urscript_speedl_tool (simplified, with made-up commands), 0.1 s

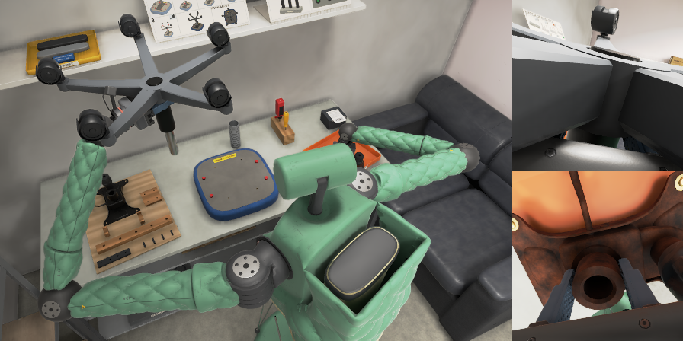R 408 1365 1303, -2 100 2, 99 2 -14, 50. L -280 614 861, 77 -7 64, 64 0 -77, 49. Base. Camera 2251, -2 74 67, 100 3 0

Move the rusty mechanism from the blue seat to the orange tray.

right: speedl(in_tool([0.000, -0.004, 0.002, 0.00, 0.00, 0.00]), a=5)
right: rq_move(162)
left: speedl(in_tool([0.000, 0.000, 0.000, 0.00, 0.00, 0.00]), a=5)
left: rq_move(163)
set_base([0.000, 0.000, 0.00])
